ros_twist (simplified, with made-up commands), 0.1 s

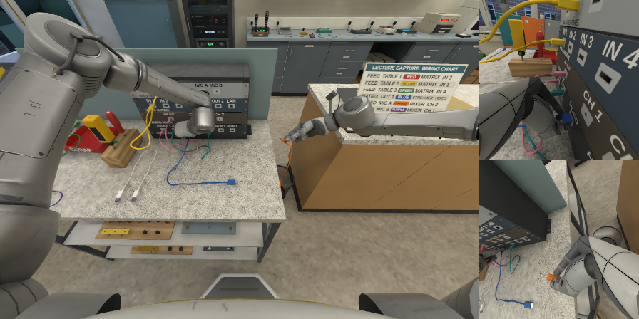R 609 -185 998, -30 85 -43, 81 -1 -59, 2, tips 16 35 135, 18 58 135, 7 48 67, -11 47 60. L 745 241 929, 64 2 -77, 8 -100 4, 7, tips 15 -32 134, 17 -61 135, 7 -49 67, -11 -46 60. Base. Head 0 48. Camera 132 -2 1410, 67 0 -74, 0 -100 0

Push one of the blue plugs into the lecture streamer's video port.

right_twist: {linear: {x: 0.000, y: 0.000, z: 0.000}, angular: {x: 0.00, y: 0.00, z: 0.00}}
right_gripper: {position: 0.000}
right_thumb: {thumb_x: 0.000, thumb_y: 0.000, thumb_z: 0.000}
right_index: {index_x: 0.000, index_y: 0.000, index_z: 0.000}
right_middle: {middle_x: 0.000, middle_y: 0.000, middle_z: 0.000}
right_ring: {ring_x: 0.000, ring_y: 0.000, ring_z: 0.000}
left_twist: {linear: {x: 0.000, y: 0.000, z: 0.000}, angular: {x: 0.00, y: 0.00, z: 0.00}}
left_gripper: {position: 0.000}
left_thumb: {thumb_x: 0.000, thumb_y: 0.000, thumb_z: 0.000}
left_index: {index_x: 0.000, index_y: 0.000, index_z: 0.000}
left_middle: {middle_x: 0.000, middle_y: 0.000, middle_z: 0.000}
left_ring: {ring_x: 0.000, ring_y: 0.000, ring_z: 0.000}
cmd_vel: {linear: {x: 0.000, y: 0.000}, angular: {z: 0.00}}
head: {pan: 0.00, tilt: 0.00}
